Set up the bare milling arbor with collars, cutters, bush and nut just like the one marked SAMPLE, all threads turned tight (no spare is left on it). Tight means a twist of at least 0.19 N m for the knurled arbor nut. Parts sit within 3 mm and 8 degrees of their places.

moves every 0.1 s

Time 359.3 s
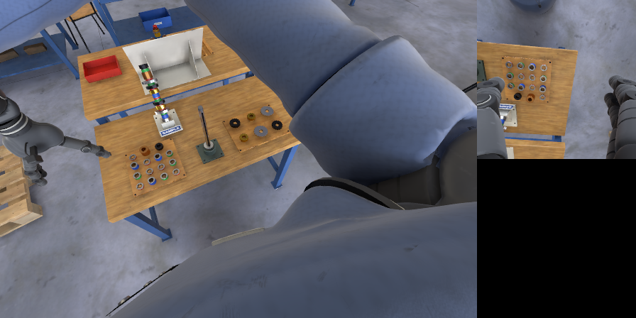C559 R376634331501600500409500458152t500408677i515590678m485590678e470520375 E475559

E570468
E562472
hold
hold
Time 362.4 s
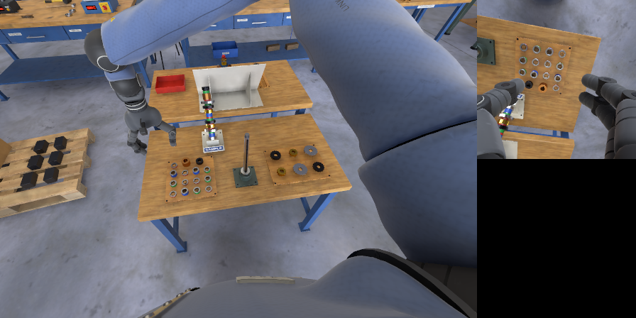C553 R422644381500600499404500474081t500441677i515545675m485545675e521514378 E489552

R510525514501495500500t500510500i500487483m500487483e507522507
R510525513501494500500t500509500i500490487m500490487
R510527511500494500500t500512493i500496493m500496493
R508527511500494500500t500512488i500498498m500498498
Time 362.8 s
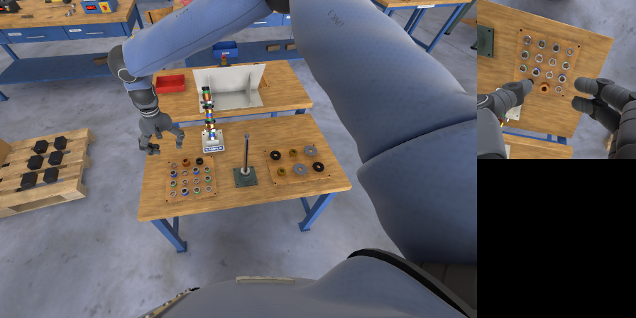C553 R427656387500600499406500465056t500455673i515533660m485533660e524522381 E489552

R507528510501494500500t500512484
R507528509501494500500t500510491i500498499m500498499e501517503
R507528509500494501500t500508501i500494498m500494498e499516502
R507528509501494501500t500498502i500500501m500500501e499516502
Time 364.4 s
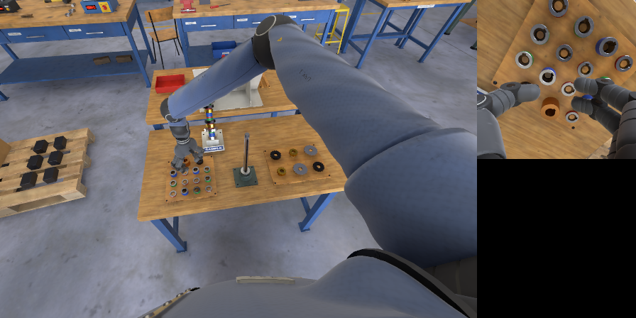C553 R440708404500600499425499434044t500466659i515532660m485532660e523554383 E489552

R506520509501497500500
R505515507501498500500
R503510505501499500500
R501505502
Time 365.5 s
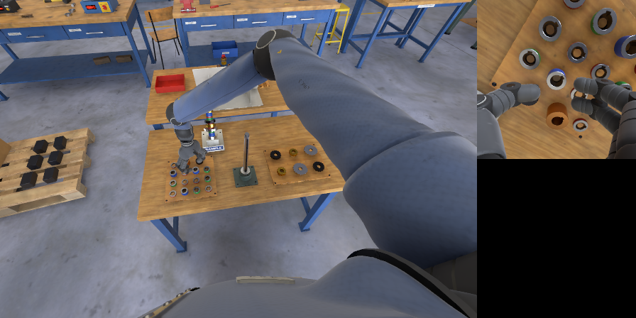C553 R442716408500600500427500431044t500466659i515532660m485532660e524561383 E489552

hold
hold
R500507499500499500500
R500516500
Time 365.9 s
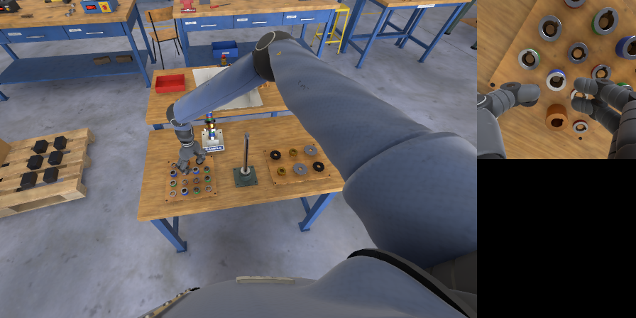C553 R442717408500600500428500431044t500466659i515532660m485532660e523562383 E489552

R500520500e499525496
R499518499t500502500e502530496
R500515499t500504499i500498500m500498500
R499512499t500502500
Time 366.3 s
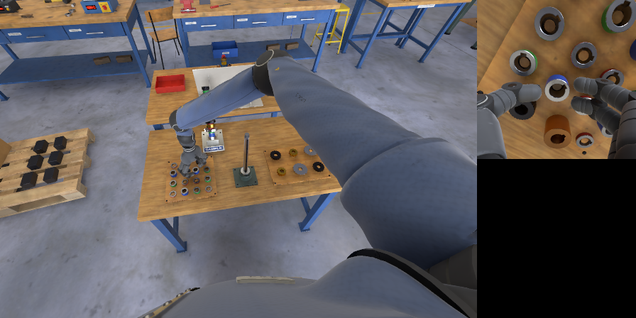C553 R442727408500600499428500431041t500469658i515532660m485532660e524573381 E489552

Rt500502500
R499500499t500504499i500497499m500497499
R500499499t500503500i500496500m500496500
Rt500510500i500488500m500488500
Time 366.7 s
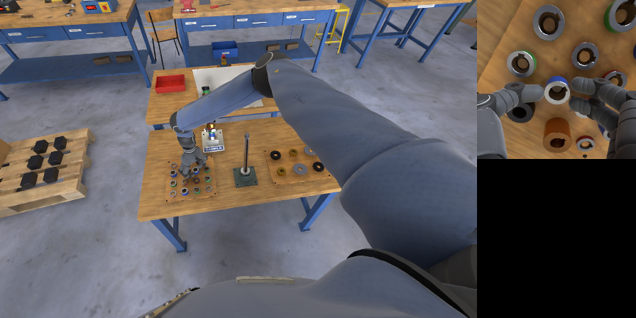C553 R442728408500600500428500431034t500472658i515528660m485528660e523574381 E489552

Rt500498501i500489501m500489501
Rt500498500i500502500m500502500
Rt500500498i500503498m500504498
Rt500505497i500503498m500503498
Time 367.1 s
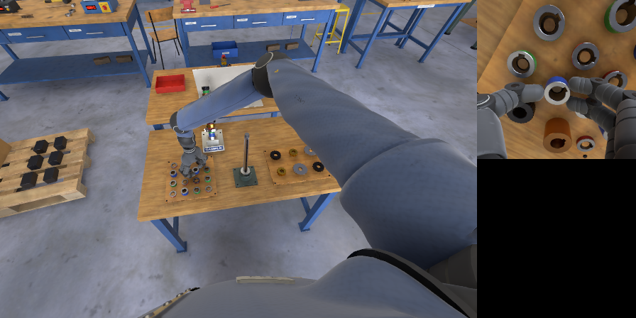C553 R442728408500600500428500431031t500471658i515525660m485525660e523574381 E489552

Rt500504498i500499499
Rt500504499i500496499m500496499
Rt500503500m500496500
hold
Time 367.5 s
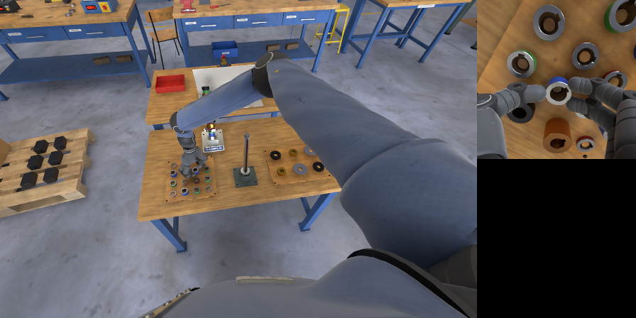C553 R442728408500600500428500431028t500475657i515525659m485524659e523574381 E489552

hold
R500490499t500504499i500496499
R502481499m500497499
R508473499500499500500
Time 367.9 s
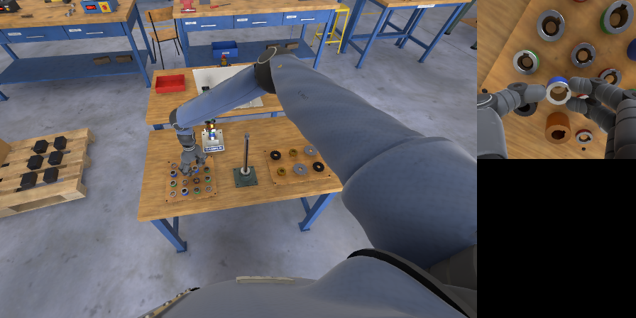C553 R443723408500600500428500430027t500475658i515525659m485524660e525571381 E489552

R515466498
R521459498500498500500e526468508
R526456497500496500500t500504498e528464508
R528454497499495500500t500505498i500495499m500496499e532463506
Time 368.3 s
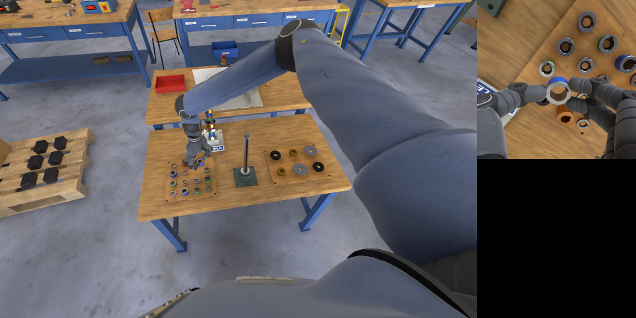C553 R453705407499600501431500427027t500475658i515525660m485524660e537557385 E489552

R528455497499495499500
R528455498499495499500
R528455497499494499500
R528455497499494499500e531466499
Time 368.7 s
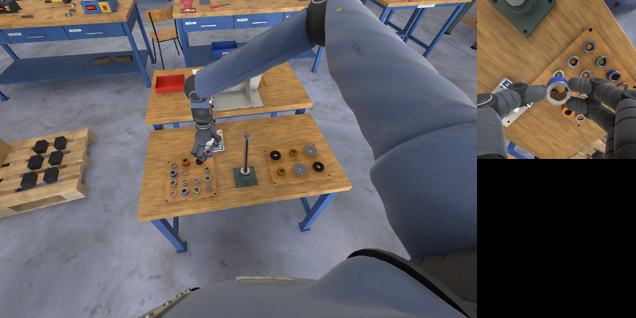C553 R466686407500600501438500422027t500475658i515524660m485524660e552541386 E489552

R529455497499494499500e529465497
R529456497499494499500e530466495
R529456497499494499500e531467493
R529455496499494499500e531467491
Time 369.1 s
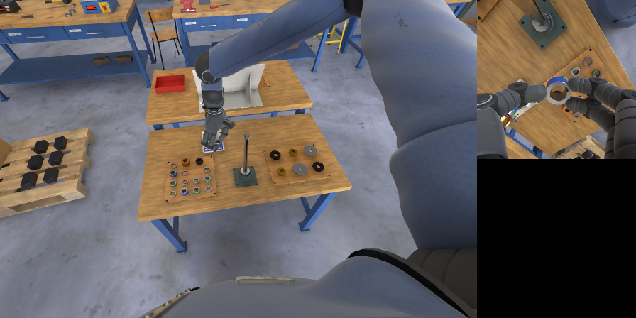C553 R477669406500600501444500417027t500475658i515524660m485524660e567525384 E489552

R530456496499494499500e532469490
R531458496499494499500e533472489
R532459495499495499500e534473487
R534463494499495499500e534476486
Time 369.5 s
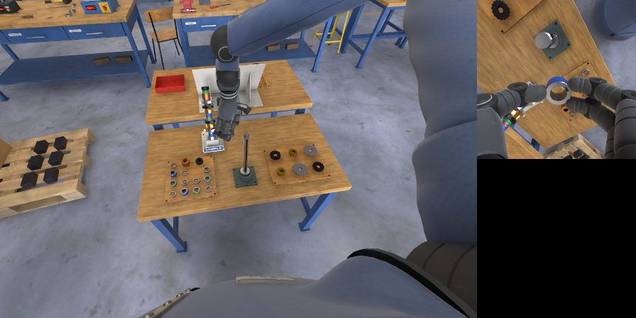C553 R493648404500600500453500412027t500475658i515524660m485524660e582510378 E489552

R534467495499496499500e534479485
R528475496499497500500e528485487
R521482496499498499500
R511490498
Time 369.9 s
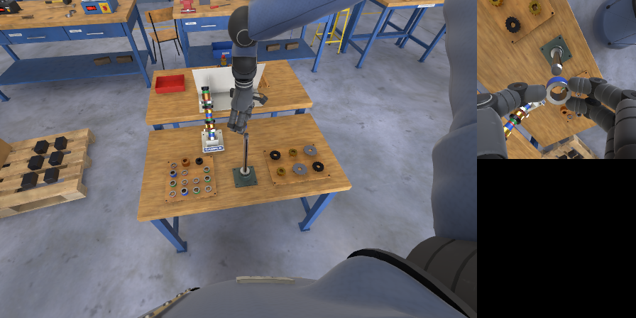C553 R504639403500600500456500410027t500475658i515524660m485524660e595502372 E489552

hold
hold
hold
R505506496499499500500
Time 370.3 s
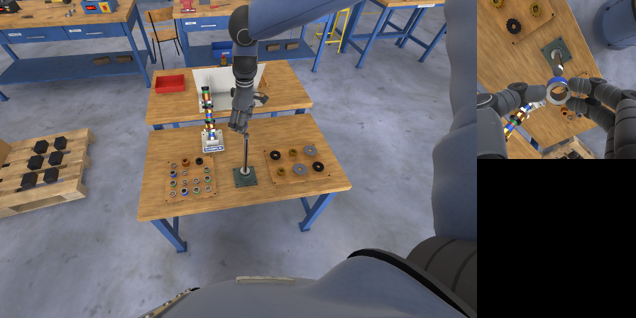C553 R505639403501600499456500410027t500475658i515524660m485524660e595502372 E489552

R509514495
R508517496499500500500
R503515497499500500500
R500514498
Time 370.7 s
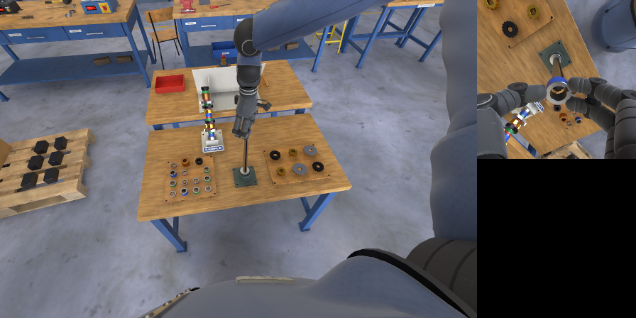C553 R508646402500600497457498410027t500475658i515524660m485524660e597507373 E489552

R499513498
R499513498e497510504
R499513499500500501500e501510503
R499511499501500505500e516514499
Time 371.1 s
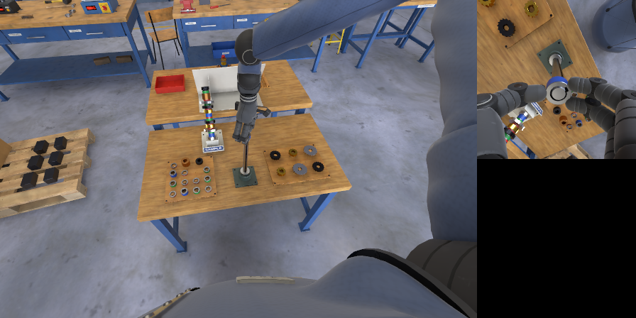C553 R508654402499600497457497410027t500475658i515524660m485524660e597511375 E489552

R500511498502500510500e531520494
R501512498502500515500e545525488
R500514498502500518500e552531484
R499516498503500519500e555535481
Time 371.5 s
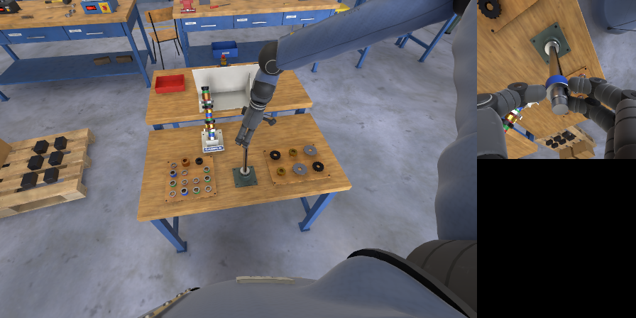C553 R508660401477597500459491409026t500475658i515524660m485523660e613520370 E489552

R499516499503500520500
R499515498502500520500
R499516498502500519500
R499519498502500515500
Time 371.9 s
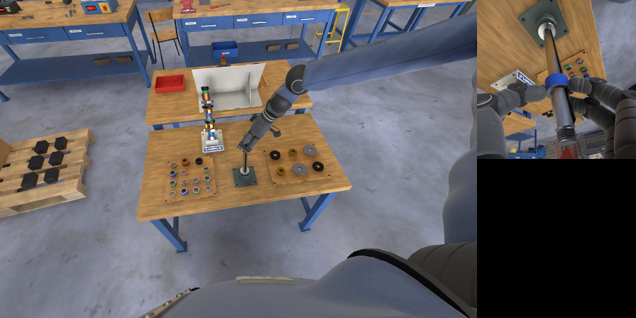C553 R507667402454589503462484409026t500475658i515524660m485522660e633536361 E489552

R499525498502500510500e515528491
R498534499501500502500e498523503
R497540499500501496500e490533508
R497542499e490536507
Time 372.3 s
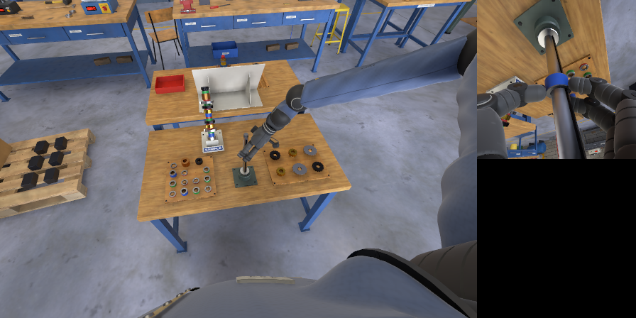C553 R507685402451587504462483409026t500475658i515525660m485522660e634548361 E489552

R498543498500500499500e491533505
R499543499e490529505
R499542499e489526505
R498539498
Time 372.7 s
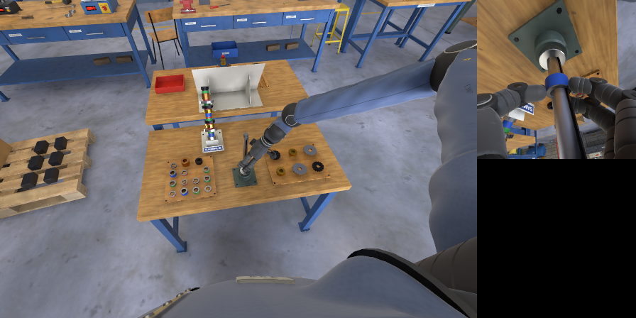C553 R507704402451587503463483409026t500475658i515525660m485522660e629561364 E489552

R498532498
R499523499
R498514499
R498506498
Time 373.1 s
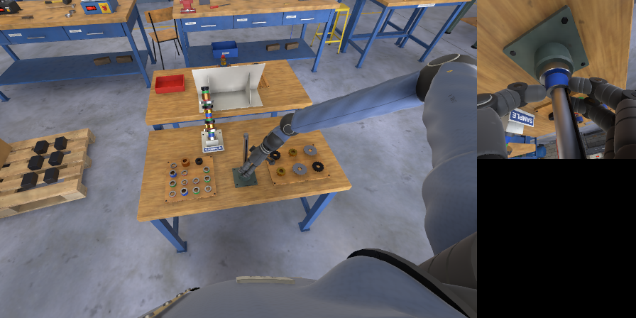C553 R507714401451587503463483409026t500475658i515525660m485522660e626568364 E489552

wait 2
R498499499t500502499i500497499m500499499
Rt500501500i500499500m500500501
Rt500498500i500501500m500502500
Rt500497500i500503500m500503500
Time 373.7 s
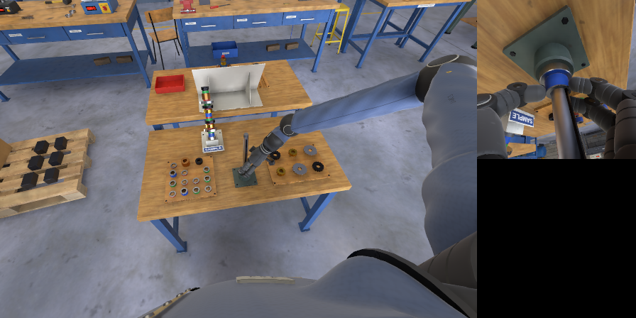C553 R507714402451587504463483409027t500474658i515525660m485523660e626569365 E489552

Rt500495501i500504500m500505500
Rt500495500i500505500m500506500
Rt500497500
Ri500502500
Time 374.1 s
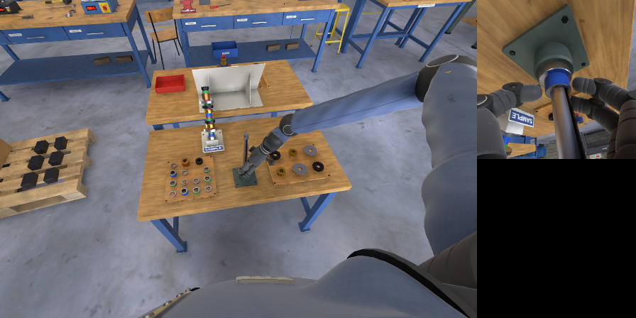C553 R507714402451587504463483409039t500469658i515531660m485529660e626569365 E489552

hold
Ri500499500
Rt500500501
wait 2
R506492492500502499500t500497500i500503500m500503500
R511485484500504497500e514489493
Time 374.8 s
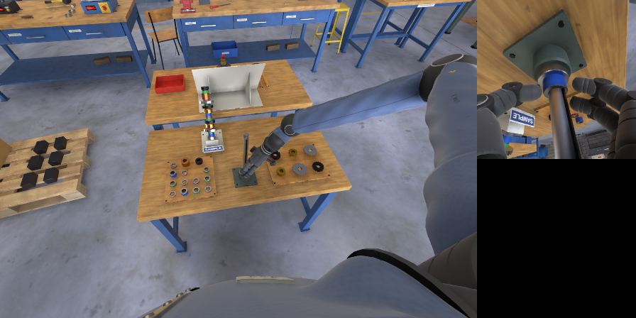C553 R509712399453588505460483410041t500467659i515531661m485531660e628568363 E489552

R507479472500507496500e513485494
R500476461499509494500
R491477455498510493500
R482478455497511493500
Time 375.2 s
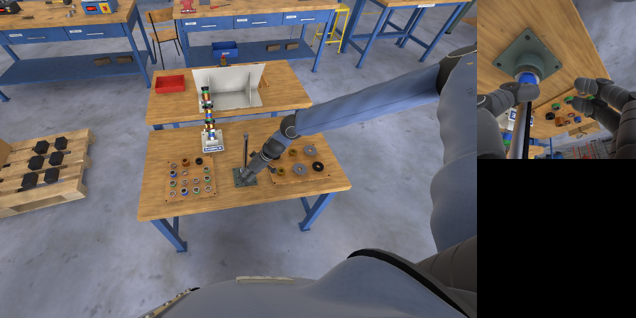C553 R508702383461592510446486417045t500466659i515533661m485533660e631562362 E489552

R470482460497512492500e465493522
R460487470497512491500e446497531
R452494486496513491500e441517528
R449501501496514491500e439533523
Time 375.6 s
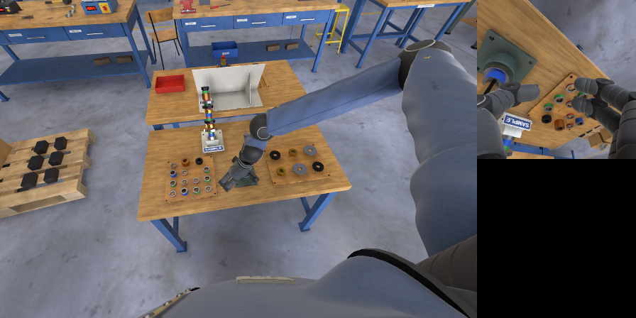C553 R493698374472595512432489428045t500466659i515533661m485533660e612564373 E489552

R451506515496514492500e435526521
R455510525495513492500
R459513532495513492500
R462515535496513492500
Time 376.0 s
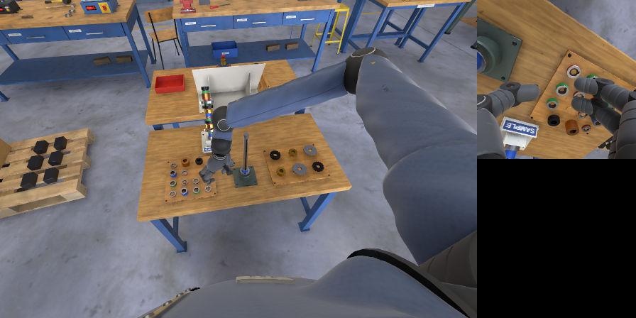C553 R475703384486599509417493444045t500466659i515533661m485533660e584572381 E489552

R466517537496513493500
R469518538496512494500e446512504
R473520538496510495500e450513501
R477520535497509496500e453514499
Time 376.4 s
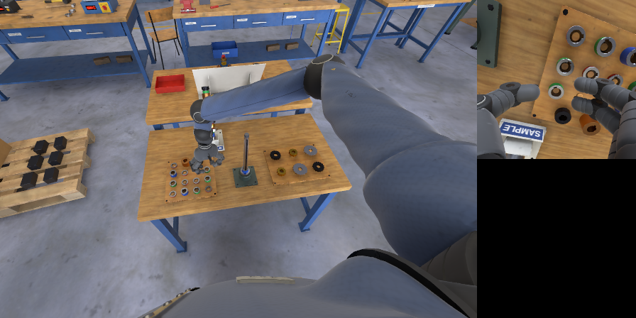C553 R462712401496600502408498461045t500466659i515533661m485533660e560577383 E489552

R483518527498507497500
R488514519500504498500
R494507510501502499500
hold
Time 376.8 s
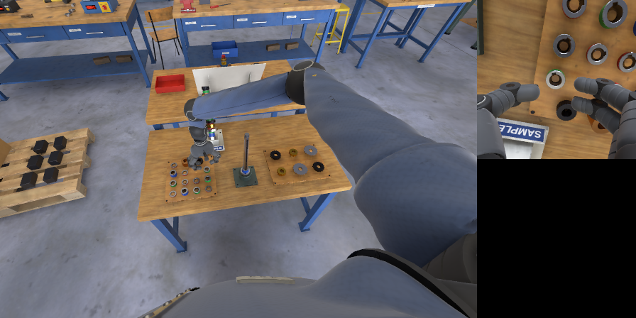C553 R457718410500600499405500468045t500466659i515533661m485533660e548581382 E489552

hold
hold
R500508499
R501517499
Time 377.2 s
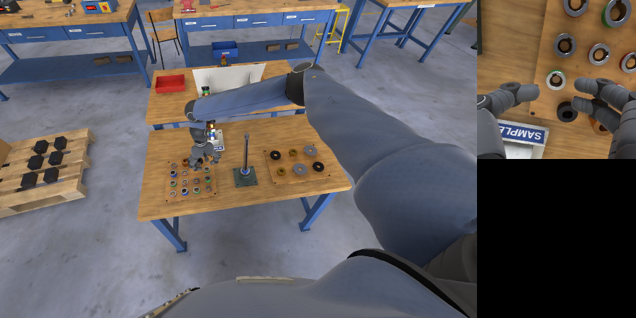C553 R457721410500600500405500468045t500466659i515533661m485533660e548582382 E489552

R501521498
R500518500t500502500i500497500m500497500
R499515499t500499500i500498499m500499499
R500511498t500503499i500495499m500495499
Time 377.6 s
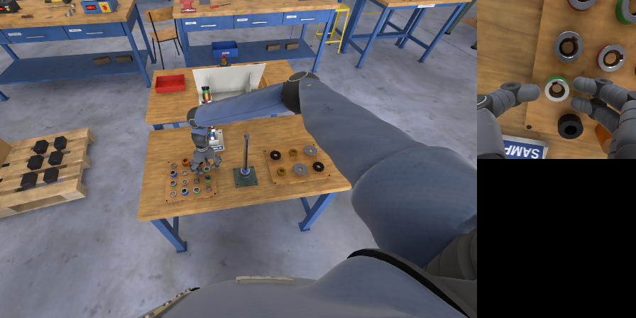C553 R457728410500600500405500468042t500466659i515531660m485531660e546588381 E489552

R500506498t500502500i500499500m500499500
hold
hold
Rt500504500i500496500m500496500
Rt500512500i500488500m500488500
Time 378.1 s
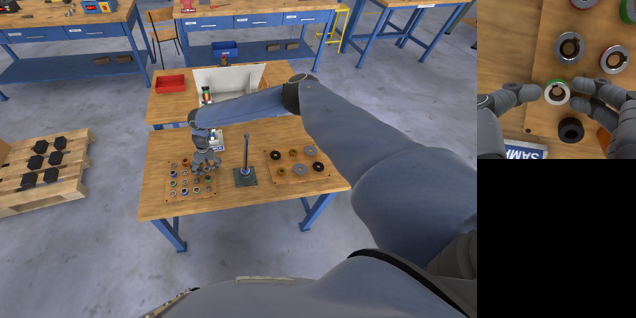C553 R457730410500600500405500468038t500469659i515529660m485529660e546589380 E489552

Ri500488500
Rt500502500i500495500m500495500
Rt500498499i500500499m500500499
Rt500500497i500499497m500499497
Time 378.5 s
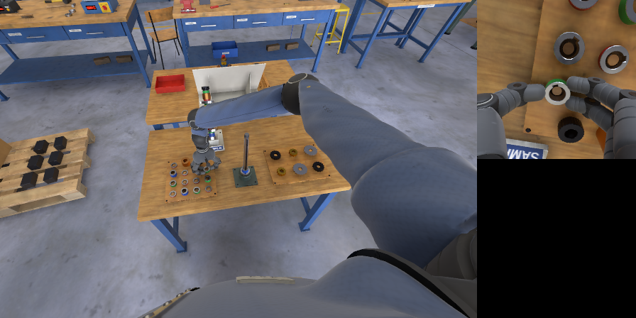C553 R457730410500600500405500468028t500473659i515523661m485523661e546589380 E489552

Rt500503497i500498498m500498498
hold
Rt500505498i500496499m500496499
Rt500504499
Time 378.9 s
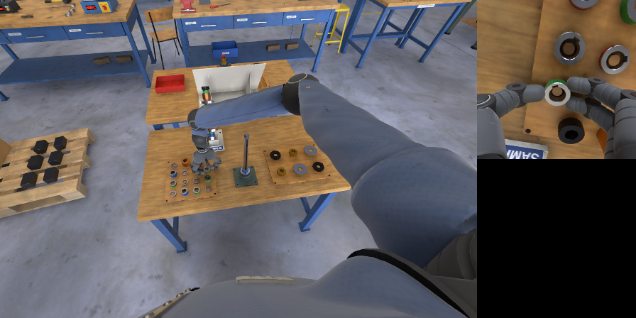C553 R457730410500600500405500468027t500474658i515523660m485523659e546589380 E489552

Rt500504499
R499497499m500496499
R499490499
R500481499
